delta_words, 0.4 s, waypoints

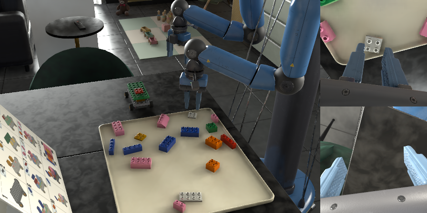R 76 702 1529, -1 100 0, 70 1 -71, 94. L 114 734 1173, -1 100 0, -98 -1 21, 30. Base. Camera 1542, -1 53 85, 100 1 0

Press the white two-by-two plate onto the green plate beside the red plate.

R down 1 cw 1 L right 1 down 22 near 1 ccw 1 B500500500
